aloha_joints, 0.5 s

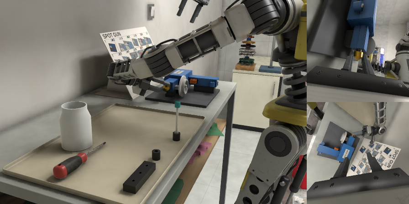R joints 101 23 -73 97 98 -85 -74, 441 19 334, 19 39 -90, 44 79 43, 54. L joints 56 30 -66 47 130 -101 -36, 442 141 63, -51 -79 -35, -41 -13 90, 25. Torso joints 467. Base. Camera -328 1050 391, 64 -70 -31, -74 -68 1
[0.982, 0.525, -1.147, 0.827, 2.264, -1.771, -0.637, 0.23, 1.761, 0.397, -1.266, 1.685, 1.702, -1.487, -1.295, 0.49, 0.467, 0.000, 0.000, 0.000]

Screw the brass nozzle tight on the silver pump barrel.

[0.969, 0.625, -1.135, 1.046, 2.178, -1.622, -0.637, 0.00, 1.761, 0.397, -1.265, 1.684, 1.703, -1.487, -1.295, 0.49, 0.467, 0.000, 0.000, 0.000]
